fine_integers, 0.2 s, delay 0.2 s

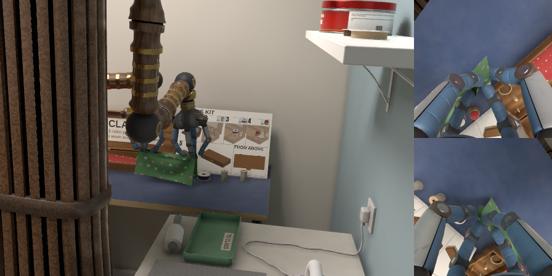R 523 -255 148, 3 -14 -99, -10 98 -14, 48, tips 0 -30 179, 9 0 178, 0 38 179, -10 0 178. L 501 -50 150, 1 13 -99, -11 99 13, 47, tips 0 30 179, 10 0 178, 0 -37 179, -10 0 178. Base. Camera -1178 -740 673, 94 24 -25, 26 -97 4
52262,-25499,14835,-1593,31049,-2211,4774,0,-2978,17887,925,21,17808,3,3755,17859,-977,41,17833,50119,-5013,15013,-1645,31149,1988,4710,0,2974,17867,962,21,17788,-4,-3696,17885,-961,-20,17799,0,0,0

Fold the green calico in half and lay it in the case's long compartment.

52703,-15352,14729,-1635,30996,-2195,4743,0,-2975,17891,505,20,17591,12,3757,17866,-556,38,17618,50484,5111,14774,-1643,31073,2244,4744,0,2977,17864,556,-14,17568,-14,-3723,17901,-580,1,17618,8,1,1
